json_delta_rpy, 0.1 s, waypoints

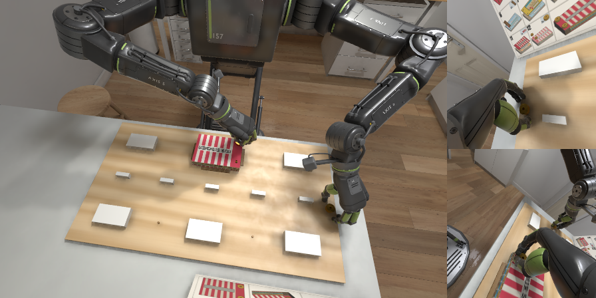R 361 62 56, -1 -1 -100, 3 100 -1, 5, tips 20 39 122, 22 54 122, 8 64 125, -10 40 60, -21 39 55. L 539 340 28, 0 -1 -100, -86 -50 0, 40, tips 15 -19 124, 24 -74 125, 6 -74 125, -10 -40 66, -22 -39 60. Base. Camera 777 59 636, -54 -6 -84, -14 99 2

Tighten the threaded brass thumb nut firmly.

{"right": {"position": {"x": 2.8, "y": -0.6, "z": -0.6}, "rotation": {"roll": 0.0, "pitch": -0.4, "yaw": -7.8}, "grip": 0.00, "thumb": {"thumb_x": -4.0, "thumb_y": 21.8, "thumb_z": -10.0}, "index": {"index_x": -0.5, "index_y": -6.0, "index_z": -2.2}, "middle": {"middle_x": -3.0, "middle_y": -20.8, "middle_z": -9.0}, "ring": {"ring_x": -0.1, "ring_y": 0.1, "ring_z": -1.5}, "little": {"little_x": 0.2, "little_y": 0.3, "little_z": -1.5}}, "left": {"position": {"x": 0.7, "y": -0.6, "z": 0.3}, "rotation": {"roll": -0.4, "pitch": 0.4, "yaw": -0.5}, "index": {"index_x": -0.1, "index_y": -0.3, "index_z": -0.3}, "middle": {"middle_x": 0.0, "middle_y": -0.1, "middle_z": 0.0}, "ring": {"ring_x": -0.1, "ring_y": 0.0, "ring_z": 0.0}, "little": {"little_x": 0.2, "little_y": -0.1, "little_z": 0.0}}, "base": {"forward": 0.0, "left": -0.3, "turn_left": 0.0}}
